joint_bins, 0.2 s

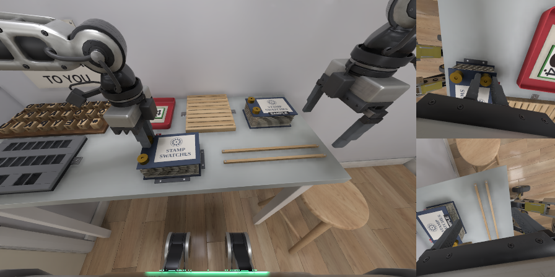R joints 125 65 -110 119 -71 94 -42, 361 -270 122, 0 0 -100, -100 -7 0, 110. L joints 116 46 -109 122 -75 81 -20, 360 159 68, 0 0 -100, 100 -3 0, 23. Torso joints 252. Base. Head 0 49. Camera 118 0 342, 66 0 -75, 0 -100 0

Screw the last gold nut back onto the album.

127 128 128 128 127 127 128 255 123 129 133 128 125 131 46 29 129 128 128 128 128 128
